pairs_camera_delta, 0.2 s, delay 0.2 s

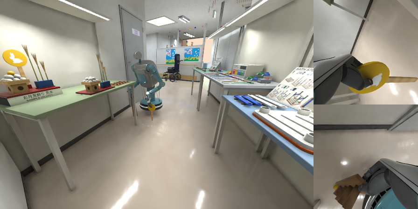R -470 -87 2216, 30 85 -43, -16 49 86, 6, tips 14 32 125, 20 52 125, 4 53 125. L -88 37 1823, 47 86 18, 27 -34 90, 4, tips 16 -35 124, 22 -53 126, 5 -55 125. Base. Camera 1036, -1 -93 -37

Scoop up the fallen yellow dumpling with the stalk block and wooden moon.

R: position x=+8 y=+26 z=+5 rotation rx=-0.7 ry=-0.8 rz=+0.4 grip=-6 thumb thumb_x=+3 thumb_y=+35 thumb_z=-16 index index_x=-1 index_y=-21 index_z=-11 middle middle_x=+1 middle_y=-6 middle_z=-3 | L: position x=+0 y=+0 z=+0 grip=-4 thumb thumb_x=+2 thumb_y=-15 thumb_z=-5 index index_x=-2 index_y=+10 index_z=-4 middle middle_x=-1 middle_y=+5 middle_z=-2 | base forward=+0 left=+0 turn_left=+0.0
